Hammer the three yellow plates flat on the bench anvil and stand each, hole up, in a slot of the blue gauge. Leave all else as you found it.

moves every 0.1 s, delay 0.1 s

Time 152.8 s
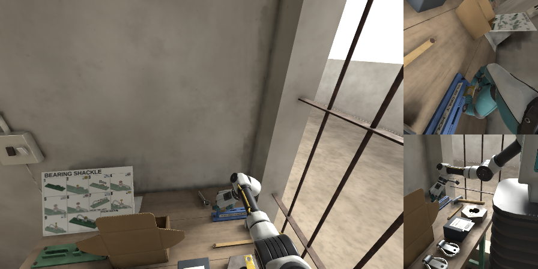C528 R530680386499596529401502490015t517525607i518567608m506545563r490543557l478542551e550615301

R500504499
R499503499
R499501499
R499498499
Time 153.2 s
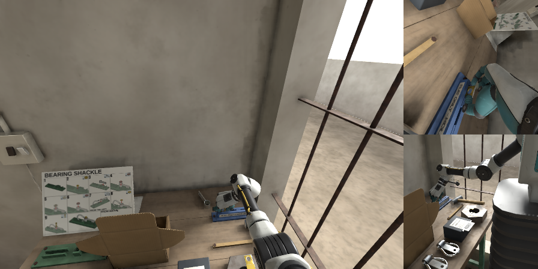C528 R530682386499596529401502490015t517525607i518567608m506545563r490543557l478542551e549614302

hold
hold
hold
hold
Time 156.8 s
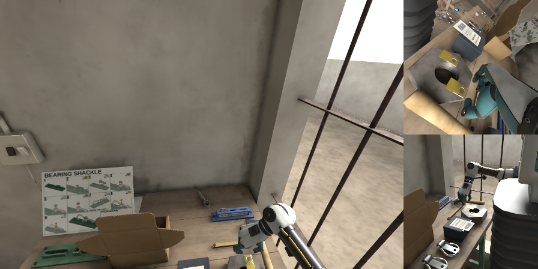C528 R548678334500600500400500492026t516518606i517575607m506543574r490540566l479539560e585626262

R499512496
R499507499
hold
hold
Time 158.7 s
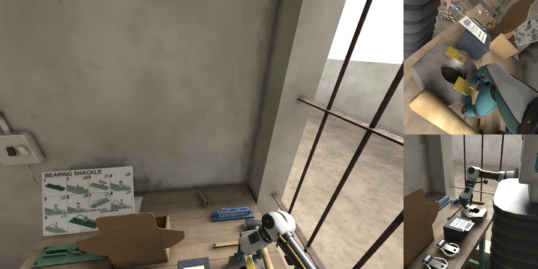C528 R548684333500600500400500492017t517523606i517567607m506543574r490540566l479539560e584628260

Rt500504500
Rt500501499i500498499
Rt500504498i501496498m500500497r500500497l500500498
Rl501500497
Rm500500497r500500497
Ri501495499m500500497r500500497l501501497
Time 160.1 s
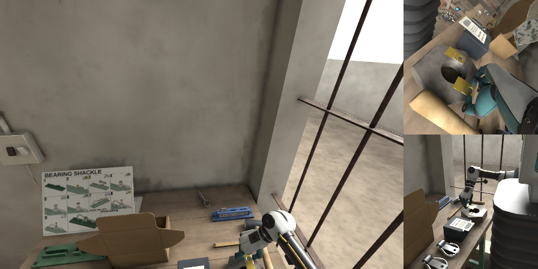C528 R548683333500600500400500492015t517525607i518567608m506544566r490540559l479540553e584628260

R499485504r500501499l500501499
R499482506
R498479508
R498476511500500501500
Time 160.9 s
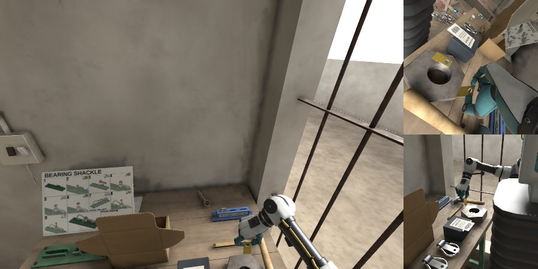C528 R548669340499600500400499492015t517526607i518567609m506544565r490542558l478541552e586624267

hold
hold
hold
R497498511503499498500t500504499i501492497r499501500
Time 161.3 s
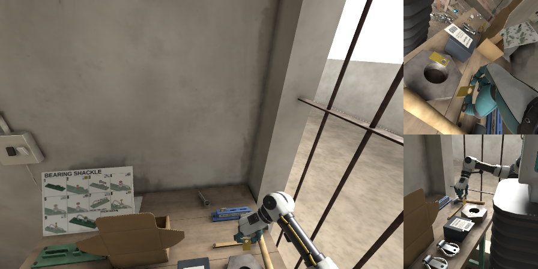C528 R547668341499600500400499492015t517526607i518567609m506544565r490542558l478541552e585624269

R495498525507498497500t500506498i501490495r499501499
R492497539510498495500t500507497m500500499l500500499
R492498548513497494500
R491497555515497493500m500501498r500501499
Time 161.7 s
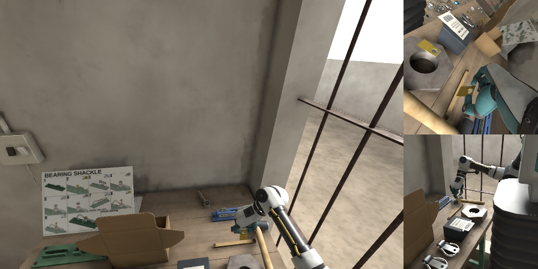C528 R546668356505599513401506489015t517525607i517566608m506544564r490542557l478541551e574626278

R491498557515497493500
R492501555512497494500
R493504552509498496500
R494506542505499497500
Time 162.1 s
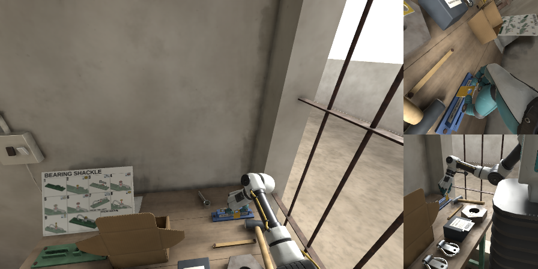C528 R543669377511595528402515487015t518525607i517566608m506545563r490543556l478541551e562623289

R496505530
R498502515
R499499504
hold
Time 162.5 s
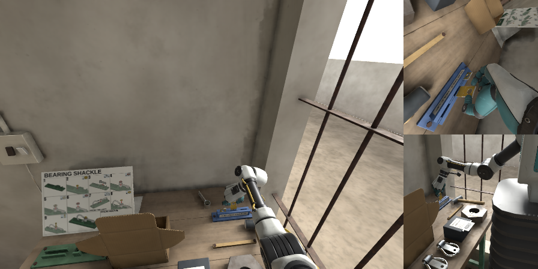C528 R542671388513595530402517487016t518525607i517566608m506545563r490543556l478541551e553614301

hold
R499498499501500500500
hold
hold
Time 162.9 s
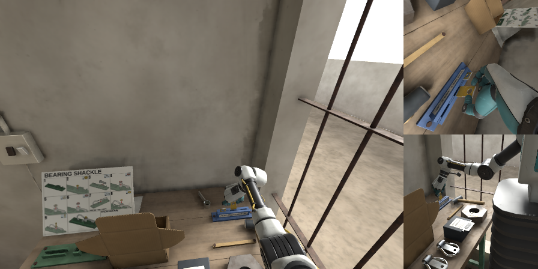C528 R542671388513594531402517487016t518525607i517566608m506545563r490543556l478541551e553614301

hold
hold
R500498497
hold
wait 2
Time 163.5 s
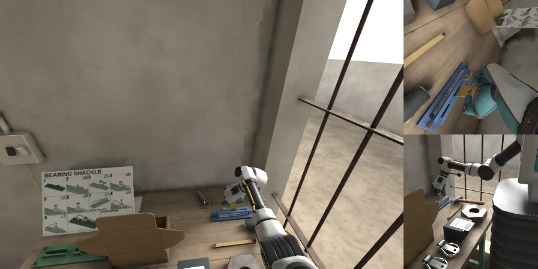C528 R542671387513594531402517487016t518525607i517566608m506545563r490543556l478541551e554615300

R499498499501500499500
R499498498503500497500
R499499497503500496500
R499501498502500497500
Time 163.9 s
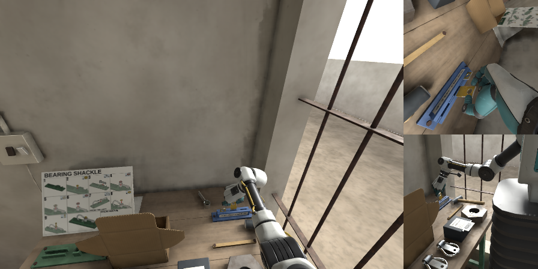C528 R542671387515593533403520488016t518525607i517566608m506545563r490543556l478541551e553616299

R499502499
R499503499
R499502499
R498501499500500501500
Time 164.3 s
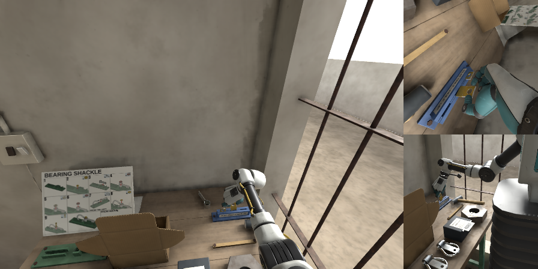C528 R542673387516593534403522488016t518525607i517566608m506545563r490543556l478541551e553617299

R498501498500500505500
R502501499499500509500
R505502499499500511500
R505502500499500510500
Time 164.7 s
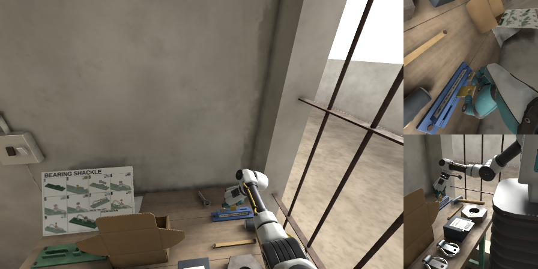C528 R542675388507594533401511488016t517525607i517566608m506545562r490543556l478541551e556615300

R504503499499500508500
R502502499500500506500
R501503498
R500503498500500501500
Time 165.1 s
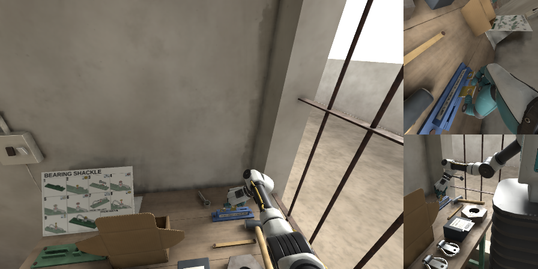C528 R543677388498595532401503488016t518525607i517566608m506545562r490543556l478541551e558613301

R499504498
R499504499
R500504498
R500503498
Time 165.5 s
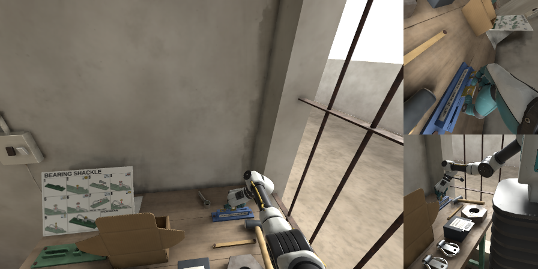C528 R543679388498595532401502488016t518525607i517566608m506545562r490543556l478541551e557612302

R499504498
R499504499
R499504499
R499502498
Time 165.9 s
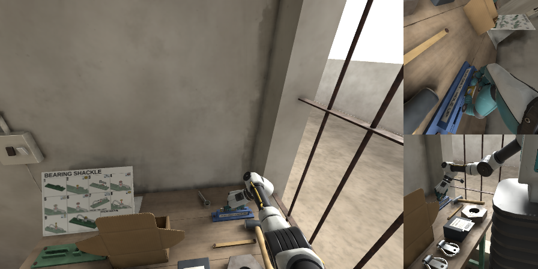C528 R543681388498595532401502488016t518525607i517566608m506545562r490543556l478541551e556611304

R499501498
R499498498
hold
hold
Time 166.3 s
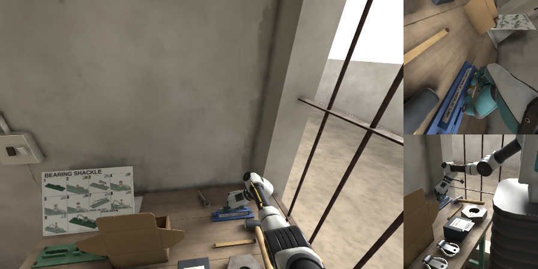C528 R543682388498595532401502488016t517525607i517566608m506545562r490543556l478541551e556610304

hold
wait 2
Rt499505498i501493497
Rt500501500i500498500
Rt500498500i500502500
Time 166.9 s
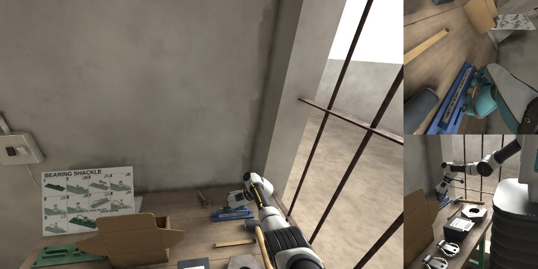C528 R543682388498595532401502488016t517525607i517566608m506545562r490543556l478541551e556610304

Rt500496500i500504500
R500498499t500494501i500505500
Rt500497500
Ri499503500
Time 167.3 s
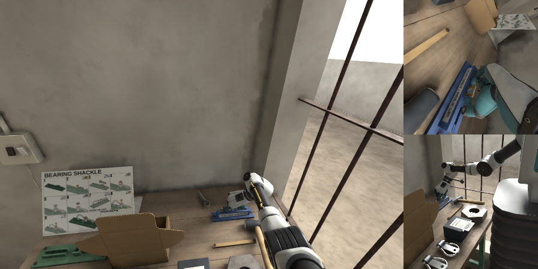C528 R544682388498595532401502488022t517521608i517570608m506545562r490543556l478541551e556610304

hold
R498494498i499503500
R498482497
R500472493i499502500
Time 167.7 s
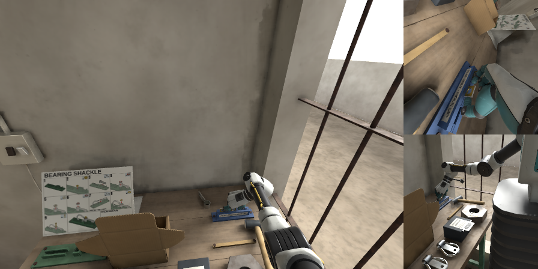C528 R543681387498595532401502487023t517520607i517572608m506545562r490543556l478541551e556611304

R502471482m500499503r500499502l500499501
R503474472t499501499i500499499m500498507r500498504l501497503
R502478464t499498499i500502499m500498507r500498507l501498505
R498485453496499500500m500499507l501499503
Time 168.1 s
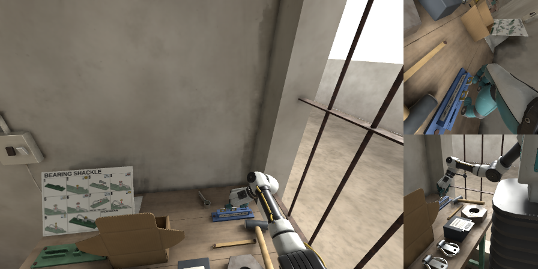C528 R544669378498595533401503488022t517521606i517573608m506543568r490541560l478539554e567621290

R492493442493499500500m500500505l500500502
R487501439490499500500r500500502l500500502
R484505439489499500500m500501502r500500502
R483507439488499499500r500500502
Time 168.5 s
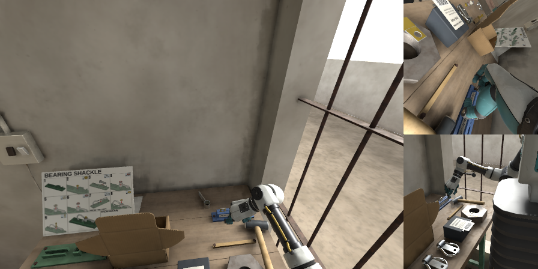C528 R541668357499597523401502486025t516519606i516575607m506543573r490541564l478539557e573627277

R483507440488500499500m500500501l501500502
R483507442488500500500r500499501
R485506448489499500500
R488505457491499500500l500500501
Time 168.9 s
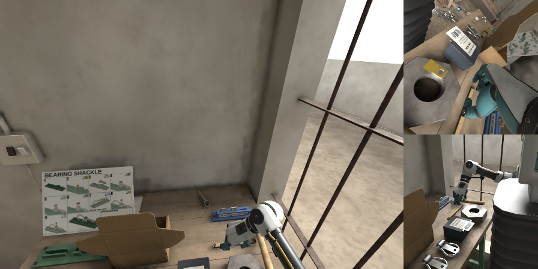C528 R534671333499600508401500486026t516519606i516575607m506544574r490540566l479539559e576631262

R492503471494499500500
R495501486496500500500
hold
hold
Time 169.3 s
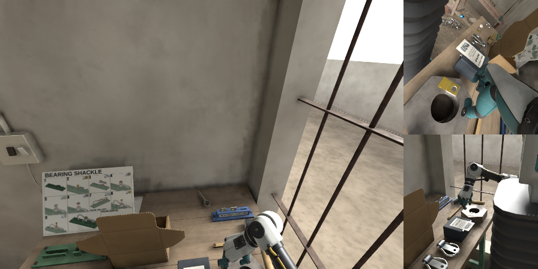C528 R532672323499600501401500485026t516519606i516575607m506543574r490540566l479539559e576633254

hold
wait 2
R499500500
hold
hold
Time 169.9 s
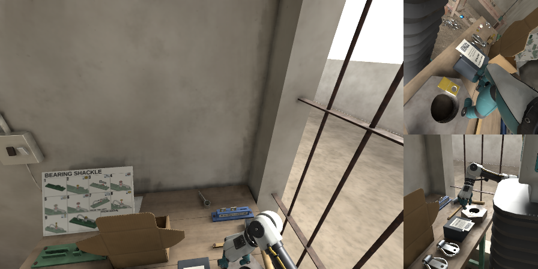C528 R532673323499600500401499485026t516519606i516575607m506543574r490540566l479539559e576633254

hold
R500507493
R501515486
R502518483500499500500
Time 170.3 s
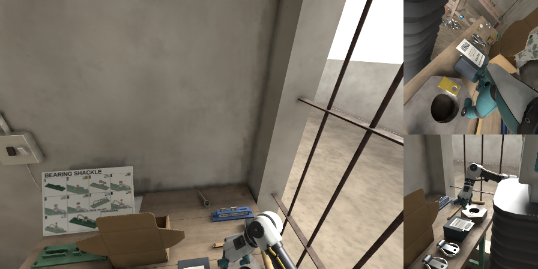C528 R532674322499600500401499485025t516519606i516575607m506543574r490540566l479539559e576633253

R501516487
R500515492
R499513497
R499507499
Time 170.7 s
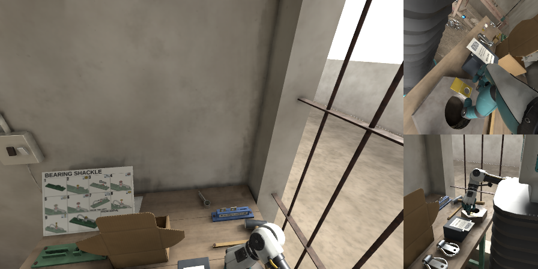C528 R532682317499600500401499484025t516519606i516575607m506543574r490540566l479539559e575635247

R499501500
R499499500
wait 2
R499499500
hold
R499500500
hold
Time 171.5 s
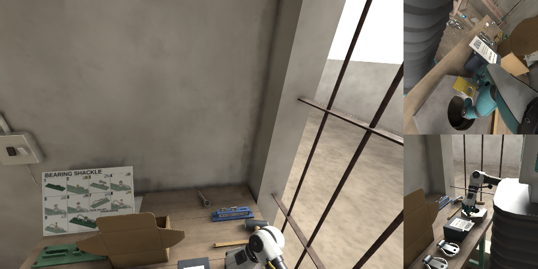C528 R533683316499600500401499484025t516519606i516575607m506543574r490540566l479539559e574635247

R499500500
R499500500
R499501500t500504500i500495500
R499500500
hold
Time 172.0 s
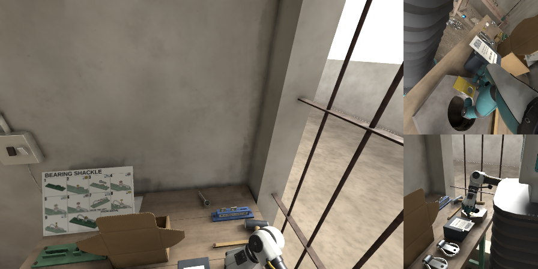C528 R532684317499600500401499484023t516520606i517573607m506543574r490540566l479539559e574635247

Rt501502500i501496501
Ri501496501
Rt500497500i500496501
Rt499496500i500496501
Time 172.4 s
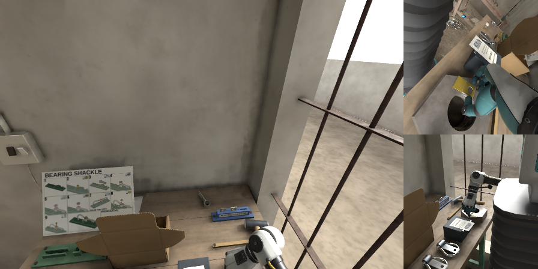C528 R533684317499600500401499484017t517523606i518568607m506543574r490540566l479539559e574635247

Ri500496500
Ri501496500
Ri500495500
Ri500496501
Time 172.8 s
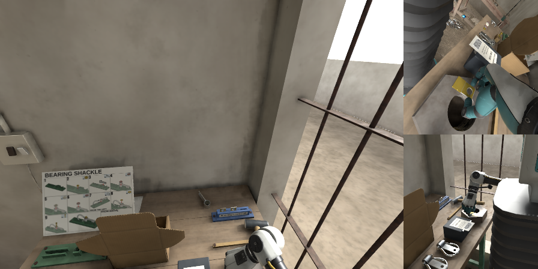C528 R533684317499600500401499484019t516519606i518563607m506543574r490540566l479539559e574635247

Ri500496501
Rt500502500i500499500
Rt500505499i500498498m500500497r500500497l501501498
hold
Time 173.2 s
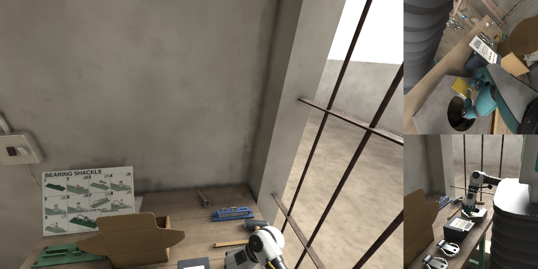C528 R533684317499600500401499484018t516519607i518561608m506543574r490540566l479539559e574635247

Ri501496499m500500497r500500497l501500497
Rt501503499m500500497r500500497l500500498
Rm500500497l500500498
hold
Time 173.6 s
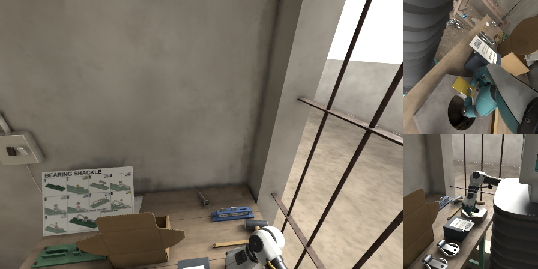C528 R533684317499600500401499484017t517521607i518563608m506543569r490540562l479540556e574635247

R499499500m500500497r500500497l500501498
R499497501
R498494502500500499500
R498491502t499502498m500501498r500501499l500501498
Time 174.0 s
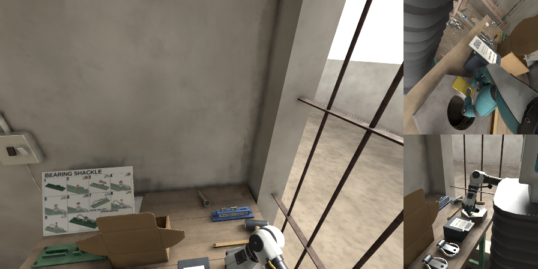C528 R533683317499600500401499484016t517522607i518563609m506544567r490540559l478540554e574635247

R498487503
R498484505
R498481507i501495497m500500499r500501499
R498478509
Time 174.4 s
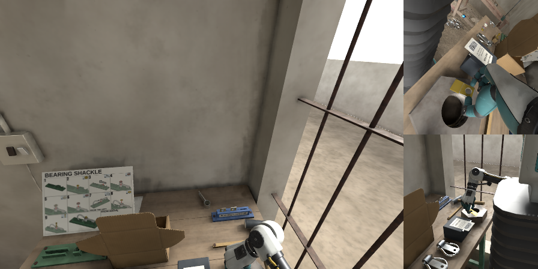C528 R532678318500600500401500484017t516522607i518563609m506544565r490541558l478541552e575634249

R497476512
R496480513
R497484514
R498491509
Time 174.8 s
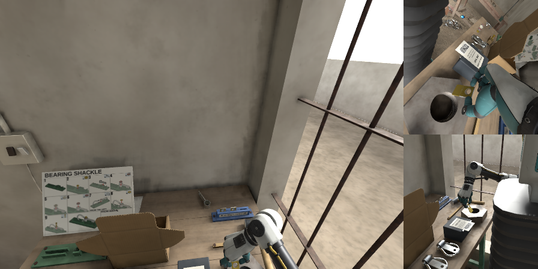C528 R531670323500600500401500484017t516522607i518563608m506544564r490541558l478541552e576633255

hold
hold
hold
R503498509503500499500t500504499i501492496r500501499
R509498521507500499500t500506498i501490495
